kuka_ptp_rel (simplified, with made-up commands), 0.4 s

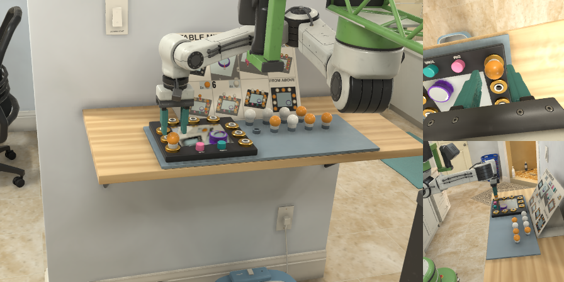R joints 9 97 -98 115 93 -80 105, 712 321 97, 0 0 -100, 0 100 0, 44. Torso joints 398. Base. Camera -710 668 730, 87 -28 -41, -28 -96 5

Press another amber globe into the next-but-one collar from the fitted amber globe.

PTP_REL {A1 8.56, A2 4.25, A3 5.00, A4 3.37, A5 5.54, A6 -2.23, A7 -5.26}
